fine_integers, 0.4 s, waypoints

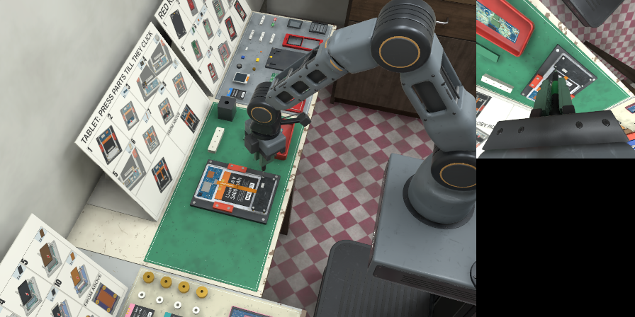R 472 -10 109, 0 0 -100, -76 65 1, 13. Base. Camera 294 742 1121, 19 -57 -80, -96 -30 -1
47213,-1043,10904,13147,-28503,-82,1276,0,0,0

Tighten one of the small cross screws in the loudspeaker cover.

47204,-1038,11094,3750,-31148,-10,690,7,1,0
